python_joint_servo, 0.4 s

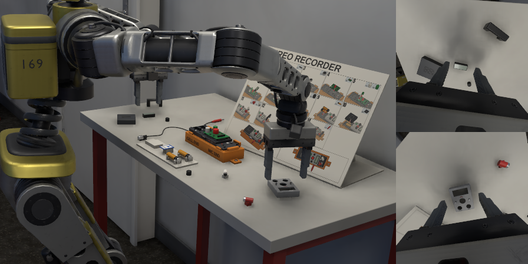R joints 101 45 -123 90 -81 65 -42, 482 -265 51, 0 0 -100, -99 13 0, 76. L joints 98 87 -116 121 -100 75 -51, 320 377 50, 0 1 -100, 100 7 0, 58. Torso joints 390. Base. Camera -181 -1461 615, 32 89 -33, 94 -33 4
right.servo_j([1.770, 0.788, -2.148, 1.573, -1.416, 1.139, -0.733])
right.gripper.move(0.076)
left.servo_j([1.710, 1.523, -2.028, 2.117, -1.743, 1.303, -0.884])
left.gripper.move(0.058)
torso.move(0.390)
base.move(0.000, 0.000, 0.000)

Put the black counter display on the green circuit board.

left.servo_j([1.665, 1.486, -2.050, 2.110, -1.770, 1.240, -0.846])
